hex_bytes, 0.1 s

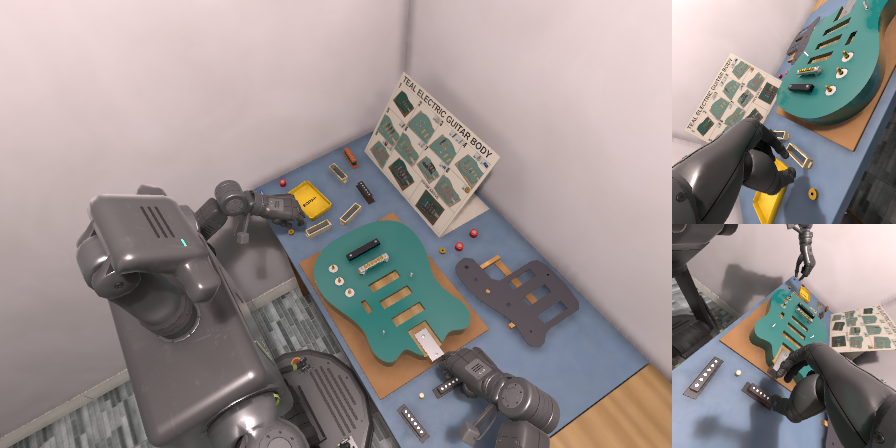R 179 931 190, 0 100 0, -53 0 85, 26, tips 15 26 124, 23 67 125, 6 67 126, -10 40 66, -21 39 59. L -205 968 634, 11 97 21, -99 12 -5, 6, tips 15 -32 124, 15 -62 126, 7 -44 74, -9 -40 66, -21 -39 59. Base. Camera 1890, -7 84 54, 100 9 0

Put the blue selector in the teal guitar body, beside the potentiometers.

800800800800800800BBD80080080080080080080080080080080080080080080070C8618317CF7FB62BEFE800800800800800800800800800800800800800800800800800800
